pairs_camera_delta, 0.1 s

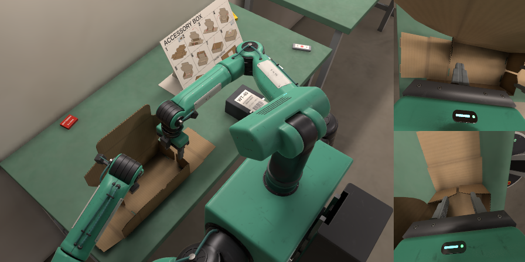R -82 72 1300, 0 60 80, 75 53 -39, 55. L -233 183 1181, -18 37 91, 66 -64 39, 0. Base. Camera 2017, 0 -60 -80

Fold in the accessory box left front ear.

R: position x=+1 y=+4 z=+4 rotation rx=+0.0 ry=+0.1 rz=-0.1 grip=+1 | L: position x=+12 y=+44 z=-38 rotation rx=-6.6 ry=+4.2 rz=-2.8 | base forward=+0 left=+0 turn_left=+0.0
